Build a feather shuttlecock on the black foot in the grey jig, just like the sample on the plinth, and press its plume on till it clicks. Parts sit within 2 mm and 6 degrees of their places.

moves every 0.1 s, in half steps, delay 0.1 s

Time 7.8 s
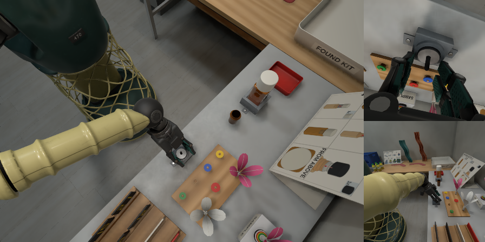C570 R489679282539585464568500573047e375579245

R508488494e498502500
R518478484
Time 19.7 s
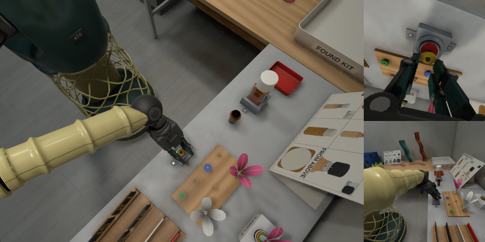C570 R488676283539585464568500573028e374578245

R500514500
hold
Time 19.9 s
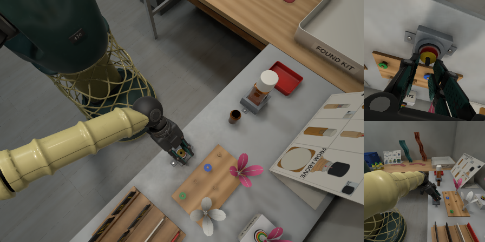C570 R489678282539585464568500573028e374578245

hold
hold
R500500500500500500511
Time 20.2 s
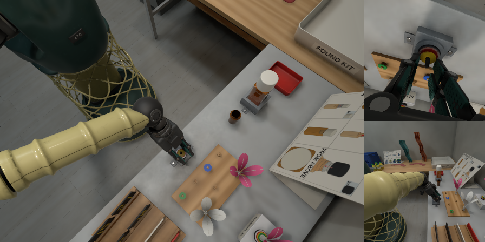C570 R488678282539585464568500573028e374578245

hold
hold
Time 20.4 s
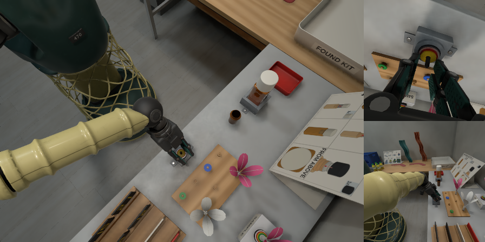C570 R488678282539585464568500573039e374579245

hold
R503494497
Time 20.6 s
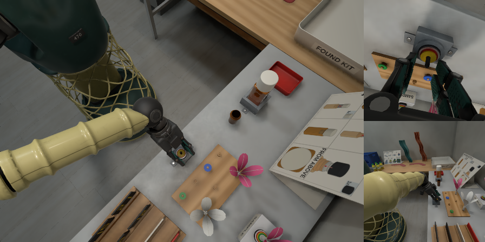C570 R488678282539585464568500573039e374579245

R509484488
R508480465
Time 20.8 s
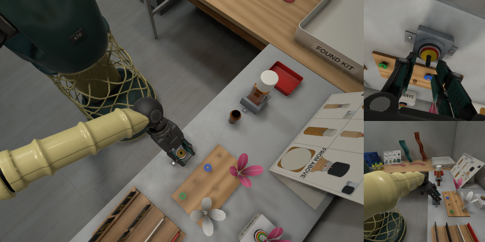C570 R489676281539585464568500573039e374578245

R501486434
R492494410e447508481
